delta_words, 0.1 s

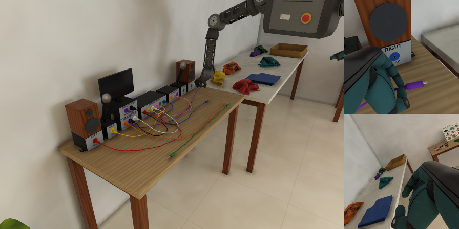R 1008 358 1467, -51 44 74, 77 -15 63, 9, tips 18 30 106, 18 64 108, 7 43 75, -10 40 66. L 240 669 1767, 31 88 36, 76 1 -65, 0, tips 18 -36 106, 19 -53 108, 7 -44 67, -10 -41 60. Base. Camera 726, 0 46 89, 100 1 0

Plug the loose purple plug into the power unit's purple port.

R near 1 tipaway 0 open 1t500500500i499500500m500500500r500500500 L left 16 up 4 near 18 tipaway 1 ccw 13 tipleft 1t500498499i500502499m500500500r500499499 B500500500
